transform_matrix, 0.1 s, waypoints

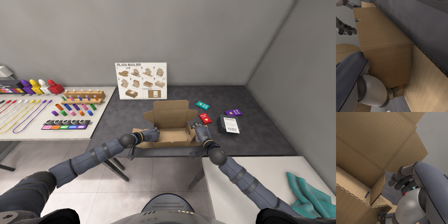R 493 -162 71, 51 13 -85, 84 15 52, 52, tips 15 12 124, 21 79 126, 4 79 125, -12 79 122, -27 82 109. L 519 90 29, 77 -5 -64, 10 99 4, 0, tips 11 -38 124, 21 -50 126, 5 -50 125, -13 -49 122, -27 -49 110. Base. Head 0 48. Camera 125 -1 672, 67 0 -74, 0 -100 0
right matrix: -0.196 0.838 0.509 0.493 0.980 0.150 0.130 -0.162 0.032 0.525 -0.851 0.071; gripper: 0.052; thumb: 0.015 0.012 0.124; index: 0.021 0.079 0.126; middle: 0.004 0.079 0.125; ring: -0.012 0.079 0.122; little: -0.027 0.082 0.109
left matrix: -0.631 0.097 0.769 0.519 0.095 0.994 -0.047 0.090 -0.770 0.043 -0.637 0.029; gripper: 0.000; thumb: 0.011 -0.038 0.124; index: 0.021 -0.050 0.126; middle: 0.005 -0.050 0.125; ring: -0.013 -0.049 0.122; little: -0.027 -0.049 0.110
base: 0.000 0.000 0.000
head: -0.001 0.837

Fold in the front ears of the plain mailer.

right matrix: -0.390 0.835 0.388 0.510 0.920 0.332 0.210 -0.110 0.047 0.439 -0.897 0.069; gripper: 0.050; thumb: 0.015 0.014 0.124; little: -0.028 0.082 0.109
left matrix: -0.639 0.101 0.763 0.519 0.104 0.994 -0.045 0.094 -0.763 0.051 -0.645 0.015; thumb: 0.018 -0.071 0.107; index: 0.019 -0.030 0.115; middle: 0.005 -0.042 0.120; ring: -0.011 -0.044 0.120
head: 0.003 0.837
